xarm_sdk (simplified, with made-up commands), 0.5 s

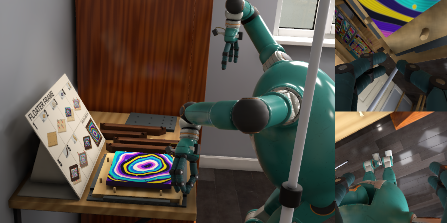R 281 -177 283, 0 0 -100, -17 -99 0, 113, tips 0 -65 145, 12 64 147, -12 65 146. L 316 470 51, -8 60 -80, -50 -72 -48, 15, tips 0 16 145, 12 -15 146, -12 -16 146. Base. Camera 123 1587 736, 21 -91 -36, -97 -24 5
right.set_servo_cartesian([281.2, -177.1, 283.2, 179.9, -0.1, -9.8])
right.set_gripper_position(759)
right.move_thumb(0.0, -65.1, 145.3)
right.move_index(11.5, 64.4, 146.8)
right.move_middle(-11.5, 64.9, 146.3)
left.set_servo_cartesian([316.1, 470.3, 51.2, -148.8, 20.9, -23.0])
left.set_gripper_position(100)
left.move_thumb(0.0, 16.5, 145.0)
left.move_index(11.5, -15.3, 146.3)
left.move_middle(-11.5, -15.6, 146.4)
base.move(0.0, 0.0, 0.0)

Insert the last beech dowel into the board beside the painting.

right.set_servo_cartesian([280.9, -176.9, 283.3, 179.9, -0.1, -9.8])
right.set_gripper_position(758)
right.move_thumb(0.0, -65.3, 145.3)
right.move_index(11.5, 63.9, 146.5)
right.move_middle(-11.5, 64.9, 146.2)
left.set_servo_cartesian([314.0, 471.6, 45.3, -146.0, 22.2, -21.9])
left.set_gripper_position(99)
left.move_thumb(0.0, 16.4, 145.0)
left.move_index(11.5, -15.5, 146.3)
left.move_middle(-11.5, -15.1, 146.4)
base.move(-0.1, 0.0, 0.0)
